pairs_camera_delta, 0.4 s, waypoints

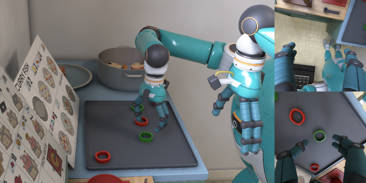R 39 101 1100, -9 88 47, 81 34 -49, 64, tips 0 -41 145, 12 40 147, -12 40 147. L 211 80 742, -9 89 45, -26 -46 85, 126, tips 0 75 145, 12 -74 147, -12 -74 147. Base. Camera 651, 8 -89 -45

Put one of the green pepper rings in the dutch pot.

R: position x=-6 y=+27 z=+13 grip=-10 thumb thumb_x=+0 thumb_y=+5 thumb_z=+1 index index_x=+0 index_y=-4 index_z=+0 middle middle_x=+0 middle_y=-4 middle_z=+0 | L: position x=+0 y=+0 z=+0 | base forward=+0 left=+0 turn_left=+0.0
